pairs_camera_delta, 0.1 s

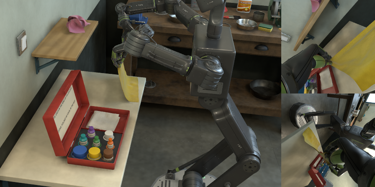R -88 -264 2158, -38 85 -37, 91 40 -1, 0, tips 18 45 122, 24 57 125, 6 51 123, -10 43 56, -22 42 51. L -110 -145 1950, -18 90 39, 97 22 -6, 0, tips 16 -43 126, 26 -50 126, 8 -49 127, -10 -43 56, -22 -42 51. Base. Camera 1965, 5 -85 -53

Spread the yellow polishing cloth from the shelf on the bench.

R: position x=-18 y=+9 z=+9 rotation rx=+4.7 ry=-5.5 rz=+3.4 thumb thumb_x=+0 thumb_y=+13 thumb_z=-6 index index_x=-3 index_y=-10 index_z=-4 middle middle_x=+0 middle_y=-5 middle_z=-3 ring ring_x=+0 ring_y=+0 ring_z=+0 little little_x=+1 little_y=-1 little_z=+0 | L: position x=-18 y=+10 z=+8 rotation rx=+0.1 ry=-0.5 rz=+0.8 thumb thumb_x=+2 thumb_y=-27 thumb_z=-11 index index_x=-6 index_y=+13 index_z=-5 middle middle_x=-4 middle_y=+13 middle_z=-7 ring ring_x=+0 ring_y=+0 ring_z=+0 little little_x=+1 little_y=+1 little_z=+1 | base forward=+0 left=+0 turn_left=+0.0
